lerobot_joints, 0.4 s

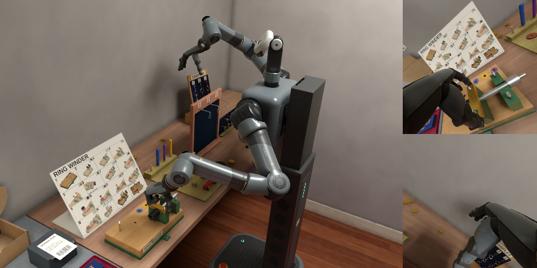R joints 90 61 -45 105 -104 101 -121, 501 -67 432, 0 0 -100, 100 0 0, 96, tips 17 -13 122, 29 106 123, 6 107 125, -18 107 121. L joints -48 27 51 132 67 -71 -17, 237 564 112, 1 1 -100, -99 -13 -1, 51, tips 17 -1 124, 28 -92 125, 6 -45 63, -14 -43 56. Torso joints 656. Base. Camera -501 1527 1069, 44 -76 -47, -85 -52 4
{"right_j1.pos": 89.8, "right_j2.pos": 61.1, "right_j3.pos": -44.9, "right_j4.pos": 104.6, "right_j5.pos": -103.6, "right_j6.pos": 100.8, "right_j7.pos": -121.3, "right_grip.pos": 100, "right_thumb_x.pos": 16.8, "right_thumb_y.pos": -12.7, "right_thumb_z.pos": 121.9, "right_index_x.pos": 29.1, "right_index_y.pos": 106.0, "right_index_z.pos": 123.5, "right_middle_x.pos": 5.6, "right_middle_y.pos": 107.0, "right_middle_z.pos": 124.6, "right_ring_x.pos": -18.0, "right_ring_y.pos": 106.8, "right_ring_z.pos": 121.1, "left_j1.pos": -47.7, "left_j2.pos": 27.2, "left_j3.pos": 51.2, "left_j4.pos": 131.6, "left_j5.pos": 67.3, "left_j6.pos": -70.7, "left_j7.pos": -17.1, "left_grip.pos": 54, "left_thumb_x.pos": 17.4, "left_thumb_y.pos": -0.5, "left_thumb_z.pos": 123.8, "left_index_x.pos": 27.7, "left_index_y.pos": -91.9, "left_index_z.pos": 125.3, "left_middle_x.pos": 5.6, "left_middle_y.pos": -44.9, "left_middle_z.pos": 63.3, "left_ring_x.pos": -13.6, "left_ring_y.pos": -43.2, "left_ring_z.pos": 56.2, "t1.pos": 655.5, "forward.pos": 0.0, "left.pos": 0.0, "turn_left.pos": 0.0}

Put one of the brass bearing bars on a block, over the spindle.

{"right_j1.pos": 89.8, "right_j2.pos": 61.1, "right_j3.pos": -44.9, "right_j4.pos": 104.6, "right_j5.pos": -103.6, "right_j6.pos": 100.8, "right_j7.pos": -121.3, "right_grip.pos": 100, "right_thumb_x.pos": 16.8, "right_thumb_y.pos": -12.7, "right_thumb_z.pos": 121.9, "right_index_x.pos": 29.1, "right_index_y.pos": 105.9, "right_index_z.pos": 123.5, "right_middle_x.pos": 5.6, "right_middle_y.pos": 107.0, "right_middle_z.pos": 124.6, "right_ring_x.pos": -18.0, "right_ring_y.pos": 106.8, "right_ring_z.pos": 121.1, "left_j1.pos": -47.7, "left_j2.pos": 27.2, "left_j3.pos": 51.1, "left_j4.pos": 131.7, "left_j5.pos": 67.3, "left_j6.pos": -70.7, "left_j7.pos": -17.1, "left_grip.pos": 61, "left_thumb_x.pos": 16.9, "left_thumb_y.pos": 5.1, "left_thumb_z.pos": 123.6, "left_index_x.pos": 27.9, "left_index_y.pos": -97.8, "left_index_z.pos": 125.2, "left_middle_x.pos": 5.6, "left_middle_y.pos": -44.4, "left_middle_z.pos": 65.3, "left_ring_x.pos": -13.5, "left_ring_y.pos": -42.2, "left_ring_z.pos": 58.2, "t1.pos": 655.5, "forward.pos": -0.1, "left.pos": 0.0, "turn_left.pos": 0.0}
